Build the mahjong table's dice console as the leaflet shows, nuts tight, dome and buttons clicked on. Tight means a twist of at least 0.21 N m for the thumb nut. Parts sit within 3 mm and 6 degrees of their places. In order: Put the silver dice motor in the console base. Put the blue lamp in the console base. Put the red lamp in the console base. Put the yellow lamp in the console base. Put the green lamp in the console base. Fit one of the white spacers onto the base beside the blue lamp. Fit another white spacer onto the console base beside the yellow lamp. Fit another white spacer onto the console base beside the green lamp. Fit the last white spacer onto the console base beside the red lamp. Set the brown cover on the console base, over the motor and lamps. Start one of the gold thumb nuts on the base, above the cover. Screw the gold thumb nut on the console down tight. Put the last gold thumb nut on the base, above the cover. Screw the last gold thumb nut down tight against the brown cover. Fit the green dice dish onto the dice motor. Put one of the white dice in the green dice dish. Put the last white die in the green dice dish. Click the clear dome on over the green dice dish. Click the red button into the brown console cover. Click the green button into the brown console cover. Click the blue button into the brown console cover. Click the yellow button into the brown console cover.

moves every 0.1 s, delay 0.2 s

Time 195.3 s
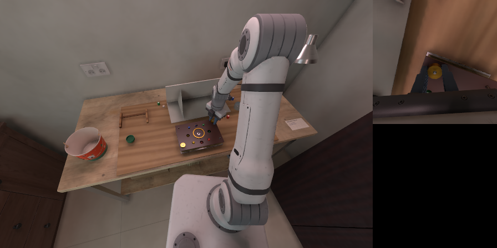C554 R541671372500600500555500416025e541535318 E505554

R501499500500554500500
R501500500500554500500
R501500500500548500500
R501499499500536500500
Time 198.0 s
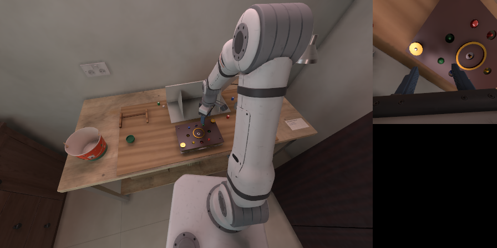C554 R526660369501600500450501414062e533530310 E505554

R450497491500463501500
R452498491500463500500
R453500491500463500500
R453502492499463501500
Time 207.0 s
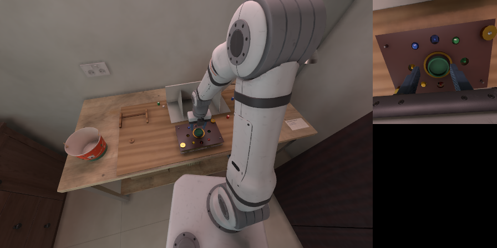C554 R515660354500600502599500517056e529525300 E505554

R454502530511525499500
R454504529511526499500
R454506528511526498500
R455508528511525497500
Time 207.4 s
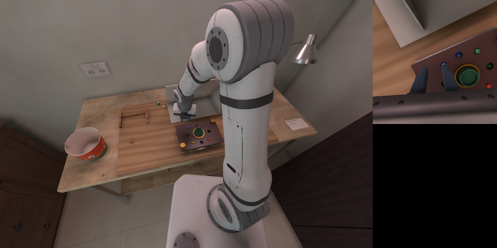C554 R497657366503599516599499485027e520528302 E505554

R456509528510524496500
R458510530508521496500
R461511533507518496500
R468512538506515497500
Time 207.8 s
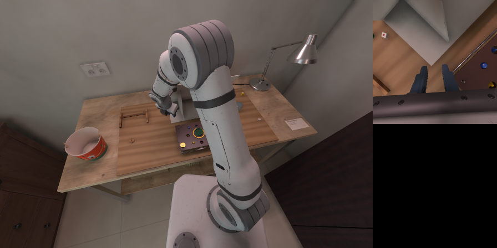C554 R477661379517595527586499450027e504537310 E505554

R475512543504512497500
R484512548503510498500
R491511549503508498500
R498508541502505498500
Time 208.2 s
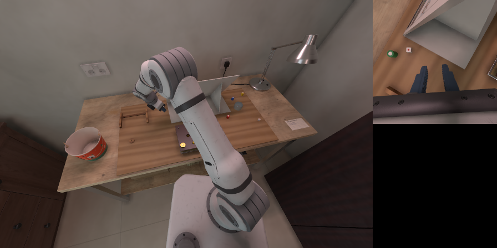C554 R463666395529591530572499431027e491554321 E505554

R501506529502503499500
R502502515
R500500505
hold
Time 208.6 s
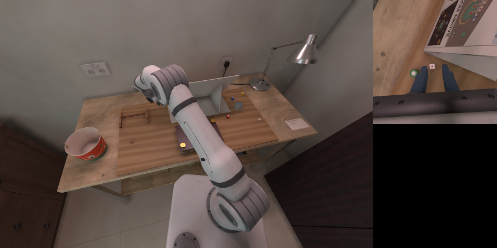C554 R460670412535589529565499424027e487569330 E505554

hold
R500510500500499500500
R500520500
R500523500
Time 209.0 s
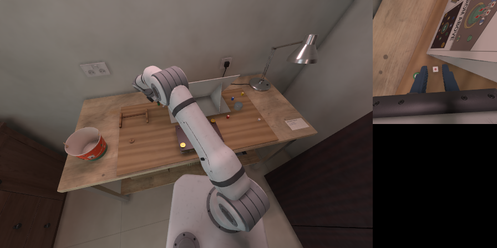C554 R460670414534589530565500424027e487570331 E505554

R500519500
R500510499
R500504499
R500500500
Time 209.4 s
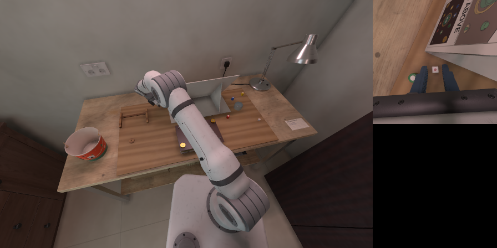C554 R460679414534589530566500425027e486575333 E505554

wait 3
R500499500500500500496
hold
hold
R500500499500500500496
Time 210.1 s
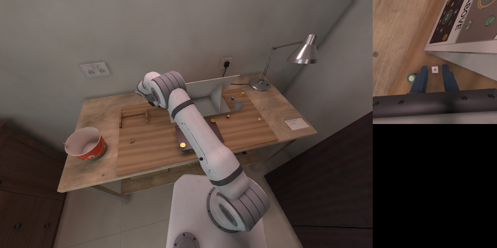C554 R460680414534589530566500425027e486576333 E505554

R500500499500500500496
R500500500500500500496
R500500500500500500496
R500500500500500500496
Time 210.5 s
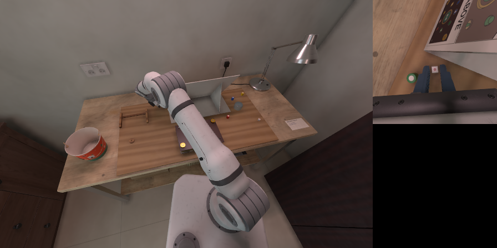C554 R460680414534589530566500425019e486576333 E505554

R500500500500500500496
R500499500500500500496
hold
R500500500500500500497
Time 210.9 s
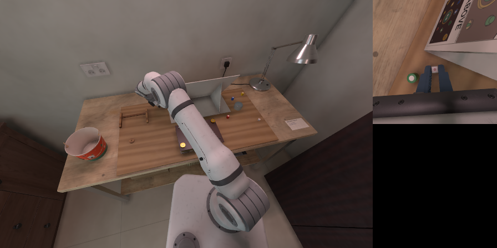C554 R460680414534589530566500425012e486576333 E505554

R500498499500500500497
R500492498500499500497
R499486490500499500497
R497482477500498500497
R496481466500495500497
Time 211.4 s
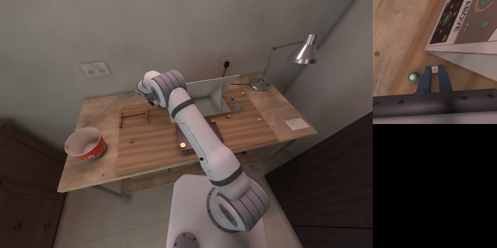C554 R460678413534589530567500425012e486574333 E505554

R496483458500493500497
R497490454500493500497
R499498452500493500497
R501506452500493500497
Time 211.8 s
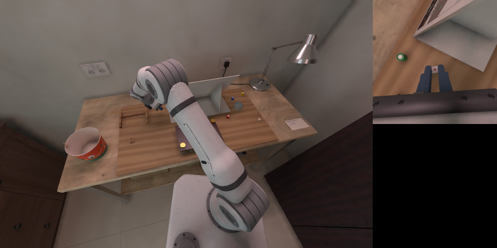C554 R458670397531589533572500431012e487561324 E505554

R502511453499493500497
R503514457499495500497
R504514463500496500497
R504512472500497500497
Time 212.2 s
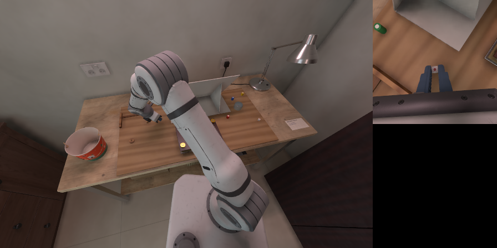C554 R459673377527589536579500439012e486551313 E505554

R502510484499499500497
R501508494499500500497
R500506499500500500497
R500503500500500500497
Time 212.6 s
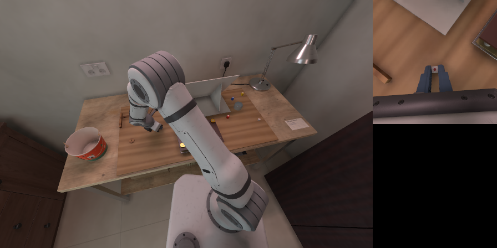C554 R460678366526589537581500442012e485549309 E505554

R500501500500500500497
R500500500500500500497
R500500500500500500497
R500500500500500500497
R500500500500500500512
hold
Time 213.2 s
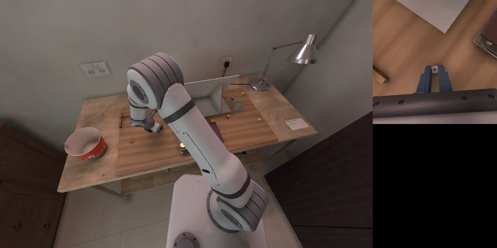C554 R460680366526589537581500442012e484550309 E505554

hold
hold
hold
hold
R500500500497500502500
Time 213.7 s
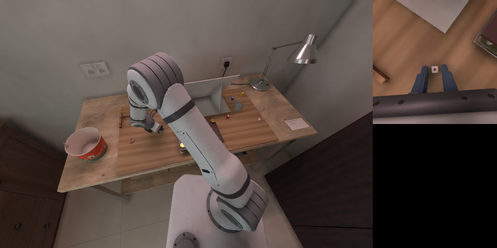C554 R460680366526589537581500442024e484550309 E505554

R500500500492500506500
R501500500488500508500
R500500500487500509500
R499501499487500509500
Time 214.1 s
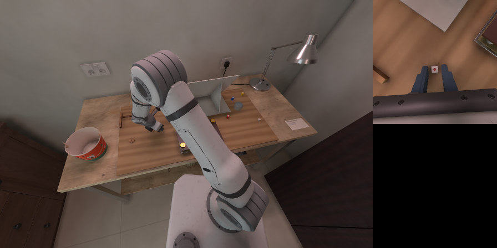C554 R460680366521593530581500442024e486549310 E505554

R500501499487500509500
R500500500488500509500
R499499500488500509500
R499499499490500507500
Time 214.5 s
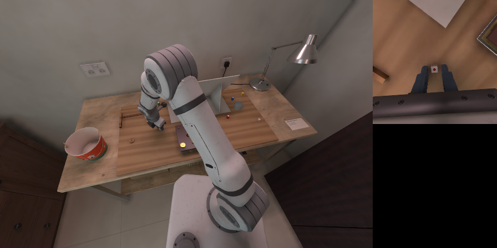C554 R460680366510599513581500442024e492548315 E505554

R500500499495500504500
hold
hold
hold
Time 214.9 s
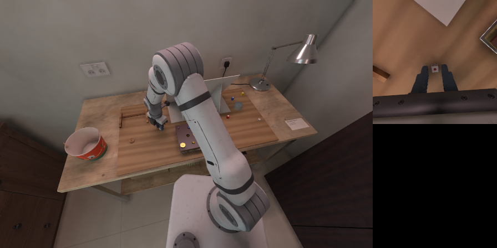C554 R460680366500600500581500441024e495549318 E505554

R500500500500500500496
hold
R500499500500500500496
hold
R500500500500500500496
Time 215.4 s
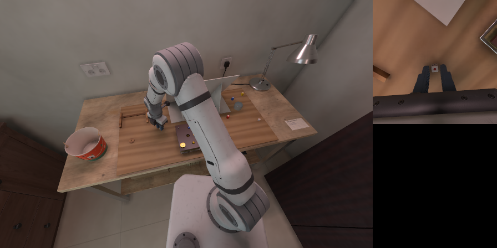C554 R460680366500600500581500441020e495549319 E505554

hold
R500500500500500500496
hold
hold
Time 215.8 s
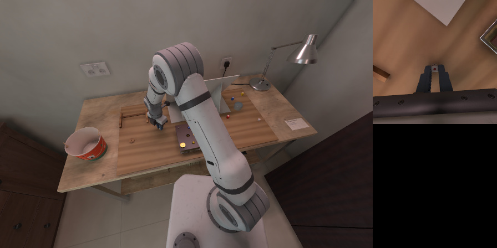C554 R460680366500600500581500441013e495549319 E505554

hold
R501497499
R503493499500499500500
R512487497500496500500
R525481493500492500500
R534475490500487500500
